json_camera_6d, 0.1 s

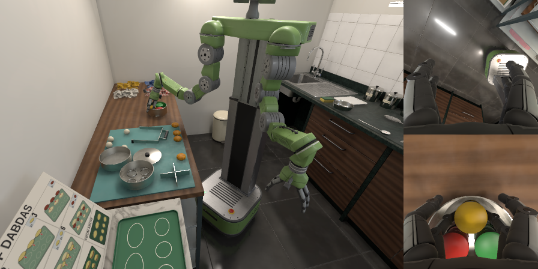R -404 -205 1526, -41 81 43, -19 -54 82, 102, tips 18 -59 147, 18 59 147, -18 30 148, -18 -30 148. L 341 250 787, -3 84 54, -74 -38 56, 126, tips 18 74 147, 18 -74 147, -18 -74 147, -18 74 147. Base. Camera 708, 3 -84 -54
{"right": {"position": [-0.404, -0.205, 1.526], "rotation": [-0.893, -0.253, -0.373, -0.192, -0.536, 0.822], "gripper": 0.102, "thumb": [0.018, -0.059, 0.147], "index": [0.018, 0.059, 0.147], "middle": [-0.018, 0.030, 0.148], "ring": [-0.018, -0.030, 0.148]}, "left": {"position": [0.341, 0.250, 0.787], "rotation": [-0.676, 0.382, -0.630, -0.736, -0.385, 0.557], "gripper": 0.126, "thumb": [0.018, 0.074, 0.147], "index": [0.018, -0.074, 0.147], "middle": [-0.018, -0.074, 0.147], "ring": [-0.018, 0.074, 0.147]}, "base": [0.000, 0.000, 0.000]}

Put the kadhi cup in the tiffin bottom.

{"right": {"position": [-0.406, -0.204, 1.527], "rotation": [-0.903, -0.230, -0.363, -0.192, -0.540, 0.819], "gripper": 0.102, "thumb": [0.018, -0.060, 0.147], "index": [0.018, 0.060, 0.147], "middle": [-0.018, 0.012, 0.143], "ring": [-0.018, -0.012, 0.143]}, "left": {"position": [0.340, 0.250, 0.787], "rotation": [-0.676, 0.382, -0.630, -0.736, -0.386, 0.556], "gripper": 0.126, "thumb": [0.018, 0.074, 0.147], "index": [0.018, -0.074, 0.147], "middle": [-0.018, -0.074, 0.147], "ring": [-0.018, 0.074, 0.147]}, "base": [0.000, 0.000, 0.000]}
